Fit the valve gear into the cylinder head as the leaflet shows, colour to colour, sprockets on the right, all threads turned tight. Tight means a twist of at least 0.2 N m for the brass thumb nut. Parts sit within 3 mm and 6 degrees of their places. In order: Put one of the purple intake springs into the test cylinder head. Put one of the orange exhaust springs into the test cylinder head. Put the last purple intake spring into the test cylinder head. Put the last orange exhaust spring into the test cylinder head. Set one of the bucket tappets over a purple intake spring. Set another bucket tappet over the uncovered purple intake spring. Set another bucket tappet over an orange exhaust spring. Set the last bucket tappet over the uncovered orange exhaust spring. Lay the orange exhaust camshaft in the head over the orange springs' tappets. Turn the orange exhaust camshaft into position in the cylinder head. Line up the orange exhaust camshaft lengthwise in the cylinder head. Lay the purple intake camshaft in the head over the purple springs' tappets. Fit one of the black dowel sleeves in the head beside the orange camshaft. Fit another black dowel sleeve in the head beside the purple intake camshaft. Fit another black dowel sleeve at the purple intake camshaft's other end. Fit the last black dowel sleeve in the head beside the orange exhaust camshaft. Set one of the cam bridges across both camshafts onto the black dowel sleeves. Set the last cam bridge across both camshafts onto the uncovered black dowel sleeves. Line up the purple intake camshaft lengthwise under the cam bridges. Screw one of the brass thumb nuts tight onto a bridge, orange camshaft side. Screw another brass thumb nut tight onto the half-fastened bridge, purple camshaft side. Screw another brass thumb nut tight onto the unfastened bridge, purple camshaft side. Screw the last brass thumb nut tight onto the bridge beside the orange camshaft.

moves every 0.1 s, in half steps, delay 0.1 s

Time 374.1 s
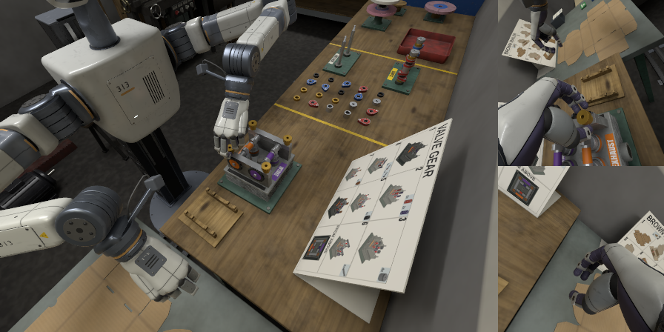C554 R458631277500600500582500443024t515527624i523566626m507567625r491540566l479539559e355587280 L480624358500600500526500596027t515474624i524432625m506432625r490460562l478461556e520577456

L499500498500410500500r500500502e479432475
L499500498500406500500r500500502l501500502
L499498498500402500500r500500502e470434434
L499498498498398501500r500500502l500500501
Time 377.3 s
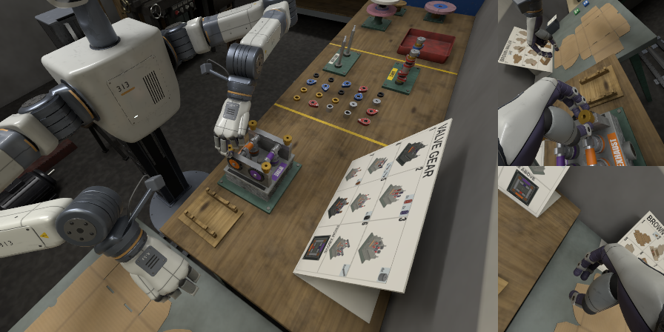C554 R458631277500600500582500443024t515527624i523566626m507567625r491540566l479539559e355587280 L480624357501600499548500588017t518470624i524436626m506439625r490458556l478458551e521578455

L494500505502608504500t496490497i498509497m501503499r500499500
L494500505502608504500t497492498i498507498
L494500505503596501500t499497499i499503499m500501500e489516418
L497500504502578499500t500501500i501498500m500500499r500501500e486504427
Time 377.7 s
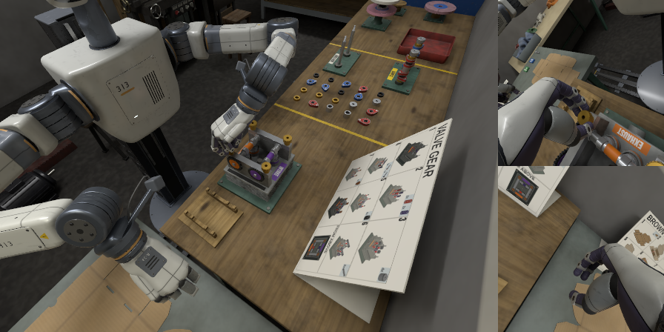C554 R458631277500600500582500443024t515527624i523566626m507567625r491540566l479539559e355587280 L480624357499600499594501533018t518470624i524437625m506437626r490457556l478458551e522592442

L498500501502548499500t499502500i501495500m499499499
L500500500501522502500t499504500i501494500m500497499
hold
L500500500500500500500
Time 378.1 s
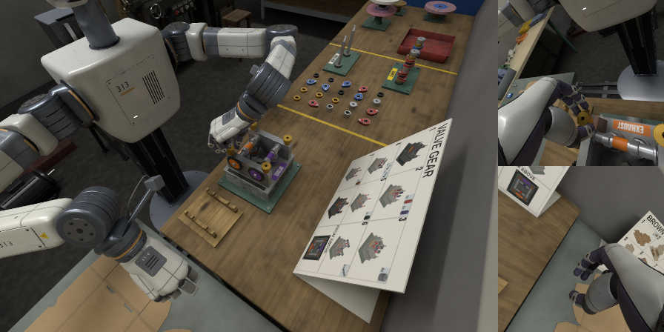C554 R458631277500600500582500443024t515527624i523566626m507567625r491540566l479539559e355587280 L480624357499600500600501504024t518473624i525433625m505435625r490458556l478458551e520593432

Lt499500500i500499500m500498500r500502502l500501501
L499500498500490500500t498500500i499500500r500501506l501502505
L500500500500468500500t498500500m501498500r500501505l500501504
L501500502500442500500t498500500r500500504l501502504e511492555
